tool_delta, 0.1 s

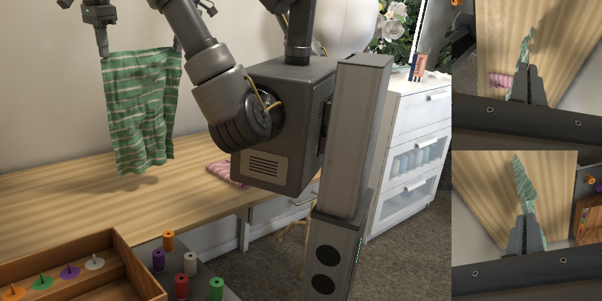R -140 162 1166, -22 96 -16, 61 0 -79, 3. L -318 160 1029, 7 100 5, -61 0 79, 2. Base. Camera 1392, 1 39 92, 100 -4 0

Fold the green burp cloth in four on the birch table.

R500498494500500499503 L498501496500499501498 B500500500
